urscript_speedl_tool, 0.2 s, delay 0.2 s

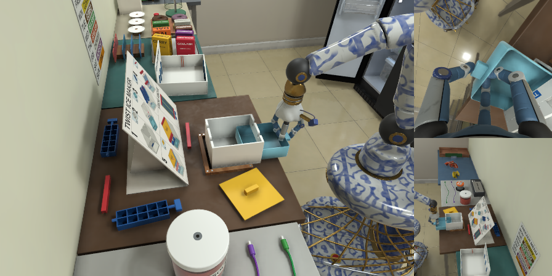R 263 685 739, 0 100 -1, -99 0 -16, 18, tips 0 -25 147, 7 11 142, -7 11 142. Base. Camera 731, 0 69 73, 100 1 0

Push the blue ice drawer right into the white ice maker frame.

speedl(in_tool([-0.001, 0.098, 0.004, 0.00, 0.00, 0.00]), a=5)
rq_move(250)
set_thumb([0.000, 0.000, 0.000])
set_index([0.000, 0.000, 0.000])
set_middle([0.000, 0.000, 0.000])
set_base([0.000, 0.000, 0.00])
